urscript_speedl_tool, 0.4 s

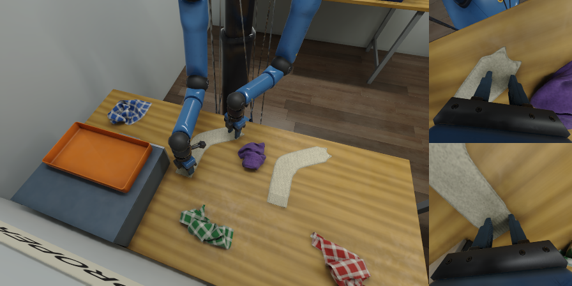R -154 865 417, 0 100 0, 67 0 -75, 36. L 63 865 609, 0 100 -1, 66 0 -75, 37. Base. Camera 885, -3 84 54, 100 4 0

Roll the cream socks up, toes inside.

speedl(in_tool([0.000, -0.001, 0.022, 0.00, 0.00, 0.00]), a=5) # right
rq_move(158) # right
speedl(in_tool([0.000, -0.001, 0.014, 0.00, 0.00, 0.00]), a=5) # left
rq_move(163) # left
set_base([0.000, 0.000, 0.000])
